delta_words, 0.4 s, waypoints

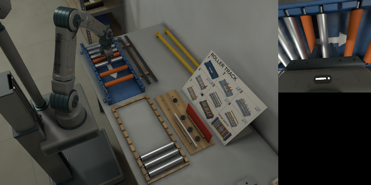R -203 1109 1119, 0 100 0, 43 0 -90, 35. Base. Camera 1967, 0 79 61, 100 0 0

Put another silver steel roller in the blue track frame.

R right 12 up 53 near 26 tipaway 0 B500500500
